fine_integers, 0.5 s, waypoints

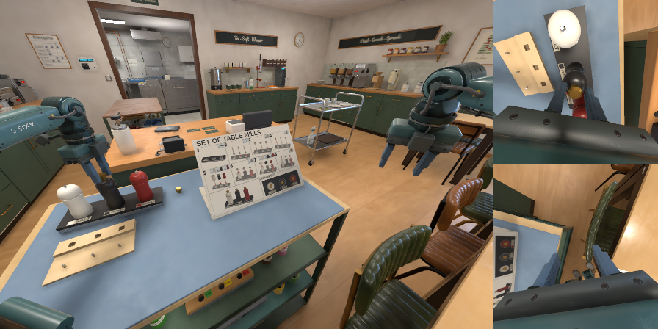R 578 -303 1079, 16 -6 -98, -37 -93 0, 62. L 448 574 1007, 1 -1 -100, 97 23 1, 34. Base. Camera 117 19 1310, 84 18 -51, 21 -98 0
57779,-30292,107916,30416,-5860,2650,6245,44812,57414,100737,19450,24527,-15,3374,0,0,0

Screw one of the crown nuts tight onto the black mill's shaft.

57778,-30285,107917,30415,-5859,2650,6246,44806,57427,100722,19521,24470,-15,0,1,3,0
